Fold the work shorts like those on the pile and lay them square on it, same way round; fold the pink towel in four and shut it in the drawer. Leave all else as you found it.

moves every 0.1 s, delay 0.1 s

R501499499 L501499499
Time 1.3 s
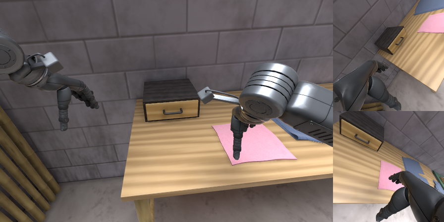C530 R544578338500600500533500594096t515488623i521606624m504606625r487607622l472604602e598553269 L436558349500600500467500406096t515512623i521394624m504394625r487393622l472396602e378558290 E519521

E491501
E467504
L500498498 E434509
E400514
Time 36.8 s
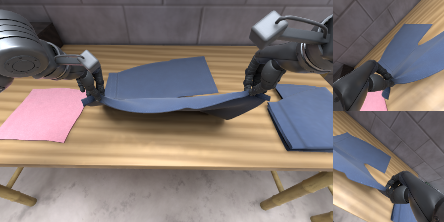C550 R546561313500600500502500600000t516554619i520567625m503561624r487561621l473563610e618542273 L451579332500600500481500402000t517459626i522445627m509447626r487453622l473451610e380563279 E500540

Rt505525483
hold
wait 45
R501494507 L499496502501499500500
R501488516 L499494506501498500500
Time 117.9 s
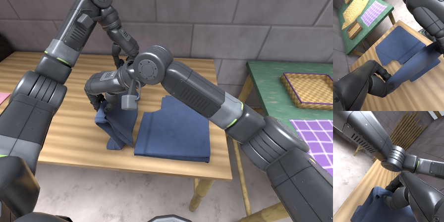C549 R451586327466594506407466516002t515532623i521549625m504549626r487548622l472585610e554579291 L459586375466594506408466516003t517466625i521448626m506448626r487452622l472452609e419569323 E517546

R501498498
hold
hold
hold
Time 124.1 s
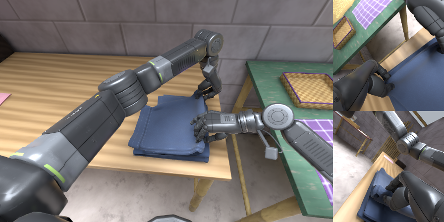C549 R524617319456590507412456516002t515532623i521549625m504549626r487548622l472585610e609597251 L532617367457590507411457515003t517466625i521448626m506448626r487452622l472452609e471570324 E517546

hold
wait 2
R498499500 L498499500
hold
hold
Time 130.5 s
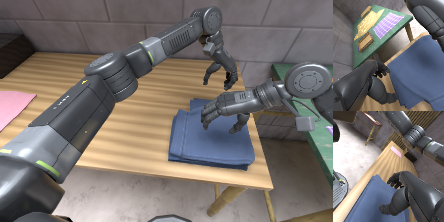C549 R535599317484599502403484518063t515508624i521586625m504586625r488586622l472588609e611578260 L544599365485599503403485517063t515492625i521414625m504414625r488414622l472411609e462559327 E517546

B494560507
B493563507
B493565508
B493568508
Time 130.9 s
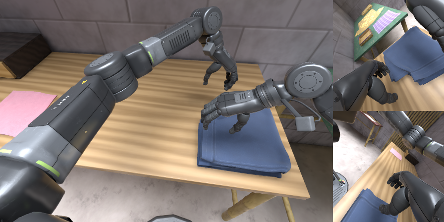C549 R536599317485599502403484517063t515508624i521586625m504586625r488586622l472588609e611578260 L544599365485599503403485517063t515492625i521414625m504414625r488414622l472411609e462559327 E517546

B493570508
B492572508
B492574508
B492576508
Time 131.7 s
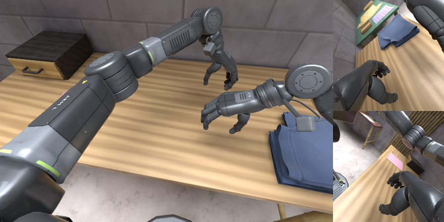C549 R536599317485599502403484517063t515508624i521586625m504586625r488586622l472588609e610578260 L544599365485599503403485517063t515492625i521414625m504414625r488414622l472411609e461559327 E517546

B492578509
B492578509
B492578509
B492576508
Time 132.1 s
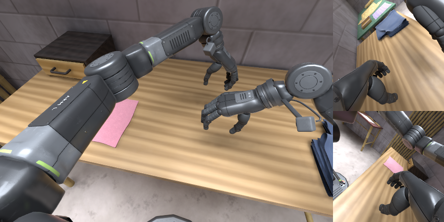C549 R536599317485599502403484518063t515508624i521586625m504586625r488586622l472588609e610578260 L544599365485599503403485517063t515492625i521414625m504414625r488414622l472411609e462559328 E517546

B492575508
B492574508
B492571508
B493568508
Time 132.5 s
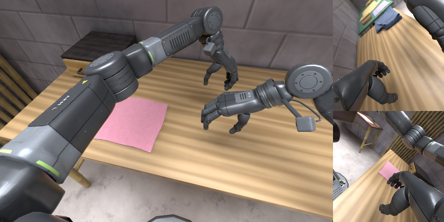C549 R536599317485599502403484517063t515508624i521586625m504586625r488586622l472588609e611578260 L544599365485599503403485517063t515492625i521414625m504414625r488414622l472411609e462559327 E517546

B493566508
B493565507
B493562507
B494557506
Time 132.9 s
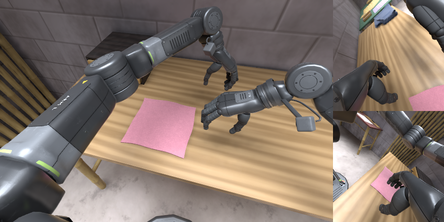C549 R536599317485599502403485517063t515508624i521586625m504586625r488586622l472588609e611578260 L544599365485599503403485517063t515492625i521414625m504414625r488414622l472411609e463559327 E517546

B494554506
B495550506
B495547506
B496543505
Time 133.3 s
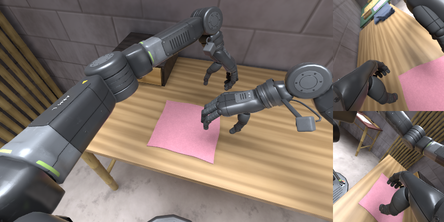C549 R536599317485599502403485518063t515508624i521586625m504586625r488586622l472588609e612578259 L544599365485599503403485517063t515492625i521414625m504414625r488414622l472411609e464559327 E517546

B496538504
B496535504
B497530503
B498525503
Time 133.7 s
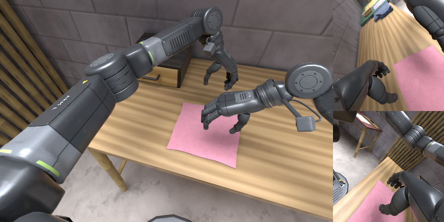C549 R536599317485599502403485518063t515508624i521586625m504586625r488586622l472588609e613578259 L544599365485599503403485517063t515492625i521414625m504414625r488414622l472411609e465559327 E517546

B498521502
B498516502
B499511501
B499506501
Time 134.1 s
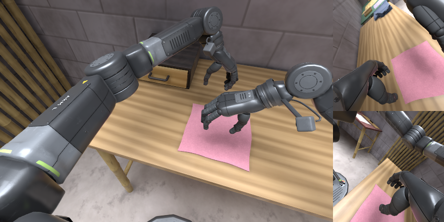C549 R536599317485599502403485518063t515508624i521586625m504586625r488586622l472588609e615578259 L544599365485599503403485517063t515492625i521414625m504414625r488414622l472411609e466559327 E517546

hold
hold
hold
hold
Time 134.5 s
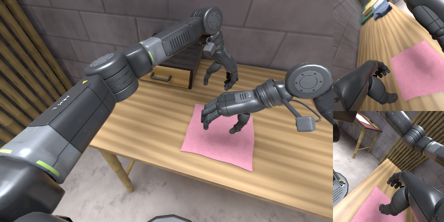C549 R536599317485599502403484517063t515508624i521586625m504586625r488586622l472588609e614578259 L544599365485599503403485517063t515492625i521414625m504414625r488414622l472411609e466559327 E517546

hold
E499500
E486497
E466492
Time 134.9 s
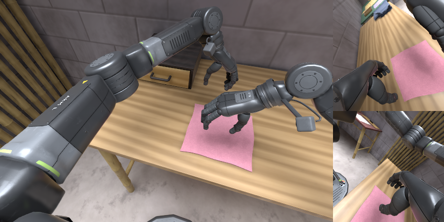C549 R536599317485599502403484517063t515508624i521586625m504586625r488586622l472588609e614578259 L544599365485599503403485517063t515492625i521414625m504414625r488414622l472411609e466559327 E517546

E451488
E455489
hold
hold
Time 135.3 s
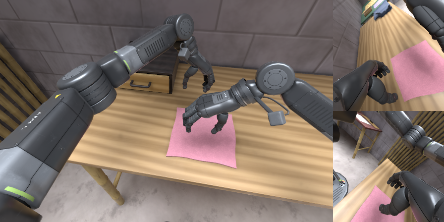C547 R520599322484599500401484500063t515508624i521586625m504586625r488586622l472588609e608579278 L520600370485599500401485500063t515492625i521414625m504414625r488414622l472411609e450560319 E507543

hold
hold
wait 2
R499500499t500501500i500499500l500499500 L500500499i500502500
R500505499500501499500r500496500l500496500 L502505499500501499500i500501500m500501500r500504500l500504500
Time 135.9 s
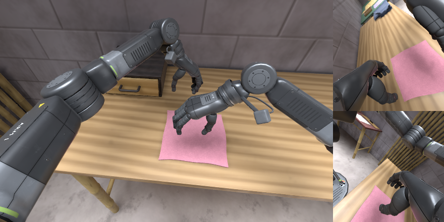C547 R518600322484599499401484498063t515508624i521586625m504586625r488586622l472588609e606579281 L516600371485599500401485497063t515492625i521414625m504414625r488414622l472411609e447560318 E506543

R501511499500502498500t501512500i500493500m500497500 L504510498500502498500t501489499i500506500m500503499l500505500
R502516500500503498500t500502500i500497500m500498500r500498500 L506516498500503497500t500499500i500503501m500502500r500501500l500500499
R502519500500503497500t500507500i500496500m500497500r500499500 L508519499500504497500t500496500i500503500m500502500r500501500l500501500
R503522500500504497500t500498500i500501500m500498500 L510522499500504496500t500502500m500502500
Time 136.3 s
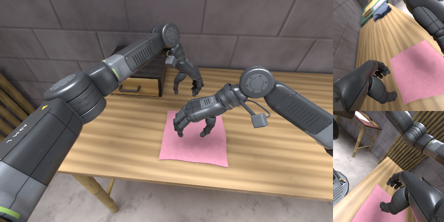C547 R518605323487599499401487501053t515514624i521581625m504584625r488583622l472584609e607581279 L518605371488599500401488500055t515487624i521419626m504416625r488417622l472415609e449564318 E506543

R503524500500504497500 L511524499500504496500m500502500
R504526500500505496500i500501500 L511526498500504496500i500499500
R504527500500505496500 L511526498500505496500
R504526500500505496500 L510526499500505495500
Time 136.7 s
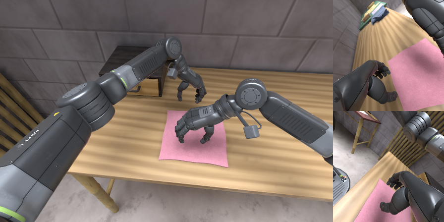C547 R520615323492600500401492507054t515513624i521581625m504582625r488582622l472584609e607585277 L523615371493600500400493506055t515488624i521419625m504418625r488418622l472416610e454569316 E506543

R503526500500504496500 L510526498500505495500e517507496
R502523500501504497500 L510523498500504496500e517503496
R502521500501503497500 L508520499500503497500e520500496
R502518500500503497500 L507517499500503497500e521500495
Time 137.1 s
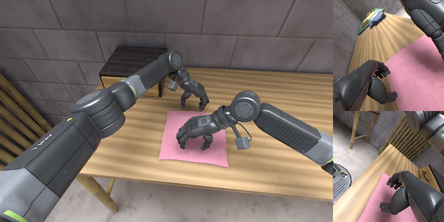C547 R522625323496600500401496513054t515513624i521581625m504582625r488582622l472584609e608588275 L528625370499600500401499513055t515488624i521419625m504418625r488418622l472416610e461572314 E506543

R501514500500503498500 L506514499500503497500
R500508499 L503508499
hold
hold
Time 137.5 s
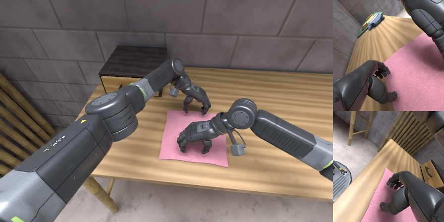C547 R523631323498600500401498516054t515513624i521581625m504582625r488582622l472584609e607589274 L530631370502600499401502516055t515488624i521419625m504418625r488418622l472416610e467571312 E506543

hold
hold
hold
R499499500 L498499498
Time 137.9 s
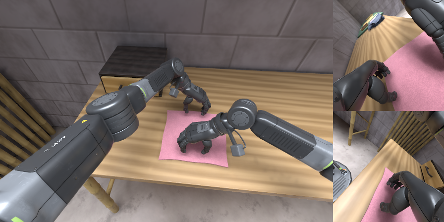C547 R523631323498600500401498516054t515513624i521581625m504582625r488582622l472584609e608589274 L530631371502600499401502515055t515488624i521419625m504418625r488418622l472416610e467571313 E506543

hold
hold
hold
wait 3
Le498494501
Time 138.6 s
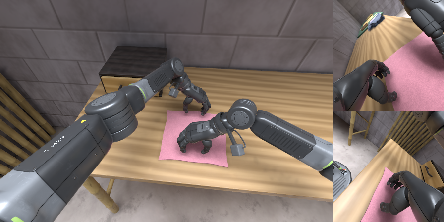C547 R523631324498600500401498516054t515513624i521581625m504582625r488582622l472584609e607589274 L530631370502600499401502515055t515488624i521419625m504418625r488418622l472416610e467572313 E506543

hold
Le500492501
hold
Le502493500
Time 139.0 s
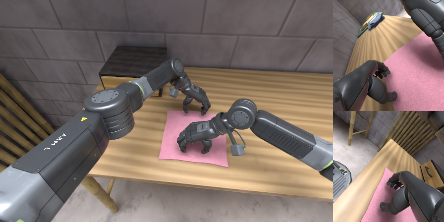C547 R523630324498600500401498516054t515513624i521581625m504582625r488582622l472584609e607589274 L530631370501600499401501515055t515488624i521419625m504418625r488418622l472416610e466569313 E506543

R499499499
Le502493500
R499500499 L499499498
R499501499 L499501499
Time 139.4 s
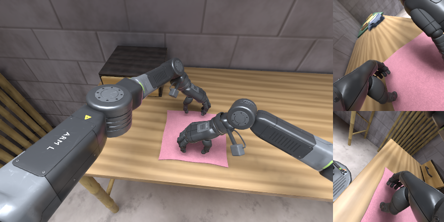C547 R523631324498600500401498516054t515513624i521581625m504582625r488582622l472584609e607589274 L530631370501600500401501516055t515488624i521419625m504418625r488418622l472416610e466566314 E506543

R499504499 L500503498
R499505499 L499505498
R499506499 L499506498
R499506500 L499507498
